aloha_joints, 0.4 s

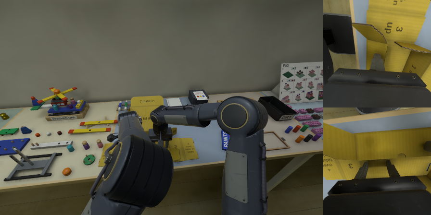R joints -14 43 12 90 -31 60 43, 487 -53 15, 2 0 -100, 1 100 0, 54. L joints -67 58 -71 99 -141 -64 77, 440 68 33, -2 -2 -100, 100 -1 -2, 0. Torso joints 347. Base. Camera 55 -11 614, 78 -9 -61, -11 -99 0
[-1.168, 1.015, -1.237, 1.731, -2.454, -1.124, 1.338, 0.00, -0.244, 0.743, 0.212, 1.573, -0.549, 1.042, 0.747, 0.49, 0.347, 0.000, 0.000, 0.000]

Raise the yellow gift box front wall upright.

[-1.149, 1.035, -1.229, 1.737, -2.452, -1.101, 1.338, 0.00, -0.232, 0.757, 0.210, 1.591, -0.553, 1.023, 0.734, 0.49, 0.345, 0.000, 0.000, 0.000]
